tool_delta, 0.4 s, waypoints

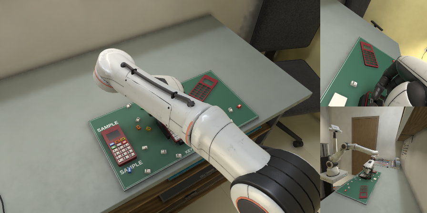R 42 651 516, 7 100 3, 92 -7 39, 0, tips 24 51 155, 26 81 157, 9 62 94, -14 58 84, -31 58 76. Base. Camera 688, 3 77 63, 100 -5 0

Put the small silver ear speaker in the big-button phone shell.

R500500504500500499500t500503499i501496498m500500500r500500500l501500500 B500500500
